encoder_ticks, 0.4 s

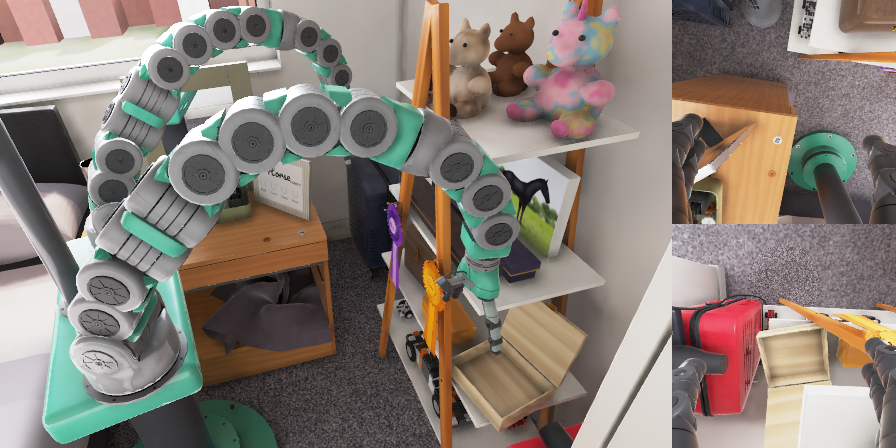R joints 26 15 -7 17 11 21 -106, 665 -408 853, 0 0 -100, 7 100 0, 126, tips 0 -75 146, 12 74 147, -12 74 147. L joints 2 14 4 16 -6 24 81, 695 282 914, 0 0 -100, -7 -100 0, 126, tips 0 75 145, 12 -74 147, -12 -74 147. Camera 216 -858 1519, 30 76 -58, 91 -41 -6
2340,2222,1969,2246,2170,2291,837,126,0,-75,146,12,74,147,-12,74,147,2065,2212,2089,2229,1985,2325,2973,126,0,75,145,12,-74,147,-12,-74,147

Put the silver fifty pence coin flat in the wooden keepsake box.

2316,2198,1979,2288,2176,2261,807,107,0,-61,145,12,60,147,-12,60,147,2065,2212,2089,2229,1985,2325,2973,126,0,75,145,12,-74,147,-12,-74,147
